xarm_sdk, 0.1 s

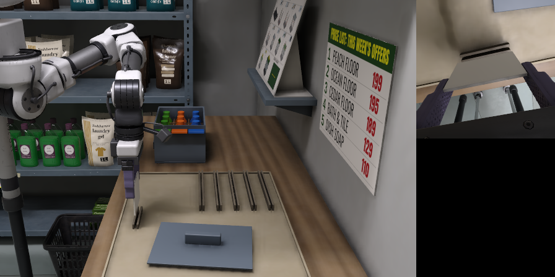R 516 -76 110, 0 0 -100, 0 -100 0, 90. Base. Camera 668 -1063 587, 3 94 -34, 100 -3 1
arm.set_servo_cartesian([515.7, -76.2, 110.4, 179.9, 0.0, 0.1])
arm.set_gripper_position(692)
base.move(0.0, 0.0, 0.0)

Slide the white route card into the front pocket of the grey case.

arm.set_servo_cartesian([514.9, -69.2, 134.4, 179.9, 0.0, 0.2])
arm.set_gripper_position(654)
